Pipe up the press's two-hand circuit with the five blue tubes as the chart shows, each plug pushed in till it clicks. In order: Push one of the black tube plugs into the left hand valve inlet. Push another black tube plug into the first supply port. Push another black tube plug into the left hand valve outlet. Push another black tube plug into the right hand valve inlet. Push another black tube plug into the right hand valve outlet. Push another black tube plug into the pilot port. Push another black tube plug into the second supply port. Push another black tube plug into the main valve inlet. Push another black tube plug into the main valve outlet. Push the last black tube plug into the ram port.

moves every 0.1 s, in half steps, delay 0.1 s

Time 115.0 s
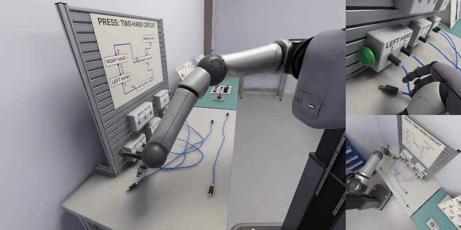C526 R461609360451587510521500598045t513500605i513579605m506537563r492534555e525526367

R484538515
R487534512
R492528509
R495520506
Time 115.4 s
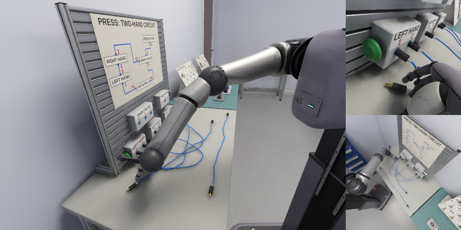C526 R458615363451587510521500598045t513500605i513579605m506537563r492534555e526534366

hold
R500504500
hold
hold
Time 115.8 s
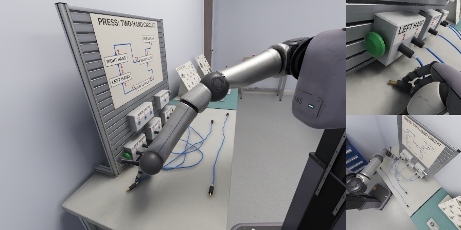C526 R457618364451587510521500598045t513500605i513579605m506537563r492534555e527538366

hold
R503500500501494502500i500498500
R504500502500490503500t500509500i500490500
R504498502500486503500t500511500i500488500
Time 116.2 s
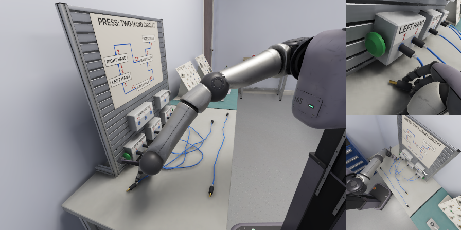C526 R457618364451587510520500598045t513500605i513578605m506537563r492534555e527538366

R505498504500484503500t500510500i500489500
R505498504501484502500t500509500i500488500
R507500502500484503500t500508500i500490500
R506498501500484503500t500508500i500495500
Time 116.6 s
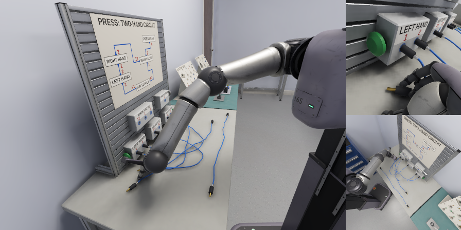C526 R458618364449586506511500599027t513511605i513565605m506537563r492534555e526534368

R507498502500484503500t500502500i500498500
R505498504501484502500t500503499i501493499m499500499
R505498504501484502500t500508498i501486497m500500497r500500498
R506498501500484500500t501515497i502482495
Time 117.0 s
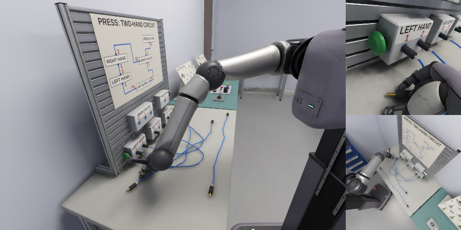C526 R459618364447585501502500600018t513517605i513558605m506537562r492534555e525530370

R507498502498484501500t500501500i500501500m500500501r500500501
R507500502500484503500t500498501i499510502
R505500504500484503500t499495502i498513503
R504500502500484503500t500498501i499507502m499500502
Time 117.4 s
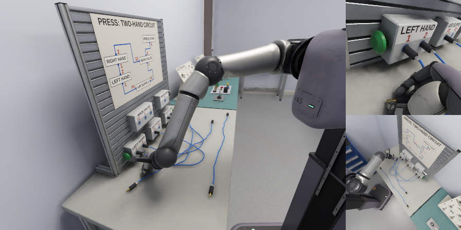C526 R459618365447585496493500600008t513523604i513551604m506536561r492534555e525527372

R504498502501484502500i500502500
hold
R503498500500494500500
Rm500501500
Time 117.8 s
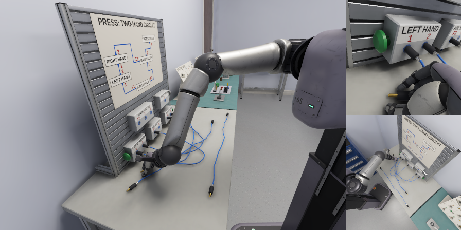C526 R460618365446584491484500599013t513521605i513557605m505536563r492534556e524525373

hold
hold
hold
R503500500t500504500i500498500
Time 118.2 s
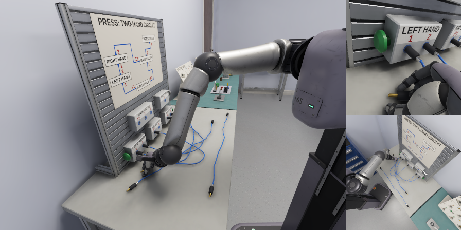C526 R460618365447584491483500599014t513521605i513558605m505537563r492534556e524524373

R504500502t500506500i500496500
R505500504
R505500504t500506500i500496500
Rt499505500i500496500
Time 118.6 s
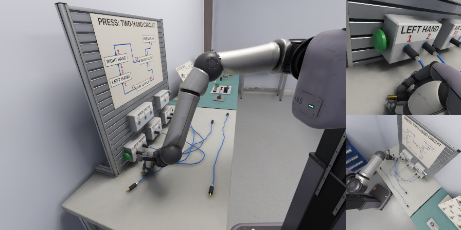C526 R460618365447584491483500599007t514526605i513555605m505537563r492534556e524524374

R504500502t499505499i500496500
Rt499506499i500496500
Rt499502500i500499500m500500499
Rt500508498i501493498r500500499
